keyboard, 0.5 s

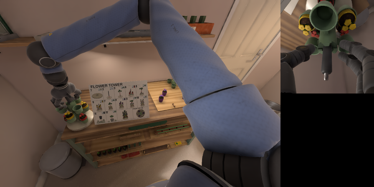R -458 435 453, -35 89 30, -64 0 -76, 54, tips 0 -39 177, 15 37 178, -15 37 178. Base. Head -25 39. Camera 647, 0 63 77, 100 0 0

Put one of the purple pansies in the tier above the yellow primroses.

> d92 r32 s28 k6 e1 l3
